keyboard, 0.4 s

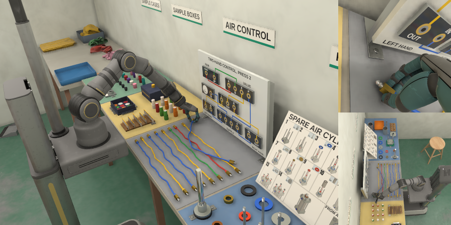R 16 868 1492, -1 100 6, 95 3 -31, 9, tips 12 30 104, 18 52 105, 3 52 104. Base. Camera 881, -6 48 88, 99 12 0

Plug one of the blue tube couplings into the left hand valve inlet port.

> r26 s2 e1 l1 x9
